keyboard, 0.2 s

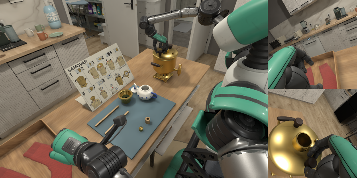R 142 457 901, 0 100 1, 100 0 9, 25, tips 16 28 124, 24 66 125, 6 69 125, -10 42 56, -22 42 51. L -218 419 241, -34 86 37, 83 46 -31, 32, tips 16 -14 124, 15 -79 126, 6 -44 74, -10 -40 66, -21 -39 60. Base. Camera 699, -4 65 76, 100 6 0

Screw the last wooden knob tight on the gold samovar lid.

R> a1 r1 s1 q21 index 0 3 0 middle 0 -1 0 ring 0 0 2 little 1 -2 2
